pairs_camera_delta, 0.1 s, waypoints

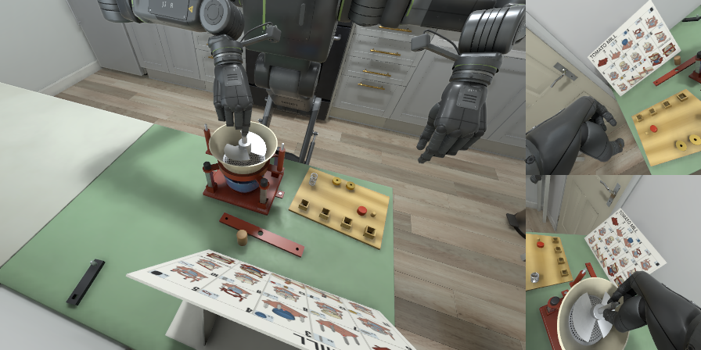R -47 -107 546, -1 67 74, 20 73 -65, 2, tips 17 33 124, 17 55 126, 6 45 62, -10 43 56, -22 42 51. L 335 -50 490, -3 64 76, 34 -71 61, 14, tips 15 -26 124, 15 -67 126, 6 -44 74, -10 -40 66, -22 -39 60. Base. Camera 562, 3 -65 -76

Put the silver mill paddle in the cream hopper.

R: position x=+0 y=+6 z=+8 rotation rx=-0.4 ry=-5.3 rz=-4.1 grip=-1 thumb thumb_x=+3 thumb_y=+23 thumb_z=-9 index index_x=+3 index_y=-23 index_z=-11 middle middle_x=+0 middle_y=+0 middle_z=+0 ring ring_x=+1 ring_y=-1 ring_z=+0 little little_x=+0 little_y=+0 little_z=+0 | L: position x=+0 y=-1 z=+0 rotation rx=-0.1 ry=+0.0 rz=+0.0 grip=-1 thumb thumb_x=+0 thumb_y=+0 thumb_z=+0 index index_x=+0 index_y=+1 index_z=+0 middle middle_x=+0 middle_y=+0 middle_z=+0 ring ring_x=+0 ring_y=+0 ring_z=+0 little little_x=+0 little_y=+0 little_z=+0 | base forward=+0 left=+0 turn_left=+0.0
